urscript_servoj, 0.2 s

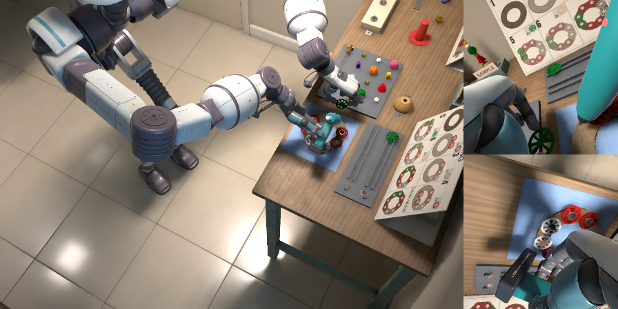R joints 128 4 -113 100 36 -60 -48, 770 246 145, 99 7 -11, -13 44 -89, 39, tips 25 50 154, 33 97 156, 6 121 155. L joints 80 70 -61 113 37 -75 76, 718 443 51, 3 2 -100, -87 -50 -4, 21, tips 24 -29 134, 25 -86 136, 8 -55 79. Torso joints 390. Base. Camera 1204 -448 1476, -39 29 -88, 70 71 -8
servoj([2.2315, 0.0652, -1.9776, 1.7457, 0.6248, -1.0463, -0.8317]) # right
rq_move(172) # right
set_thumb([0.025, 0.050, 0.154]) # right
set_index([0.033, 0.097, 0.156]) # right
set_middle([0.006, 0.121, 0.155]) # right
servoj([1.4050, 1.2293, -1.0560, 1.9710, 0.6461, -1.3030, 1.3200]) # left
rq_move(210) # left
set_thumb([0.024, -0.029, 0.134]) # left
set_index([0.025, -0.086, 0.136]) # left
set_middle([0.008, -0.055, 0.079]) # left
set_torso([0.390])
set_base([0.000, 0.000, 0.0000])

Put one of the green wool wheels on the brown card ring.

servoj([2.2254, 0.0620, -1.9775, 1.7417, 0.6186, -1.0438, -0.8304]) # right
rq_move(203) # right
set_thumb([0.031, 0.073, 0.145]) # right
set_index([0.031, 0.073, 0.151]) # right
set_middle([0.006, 0.120, 0.155]) # right
servoj([1.4030, 1.2322, -1.0528, 1.9746, 0.6545, -1.3233, 1.3333]) # left
rq_move(243) # left
set_thumb([0.024, -0.037, 0.131]) # left
set_index([0.026, -0.077, 0.132]) # left
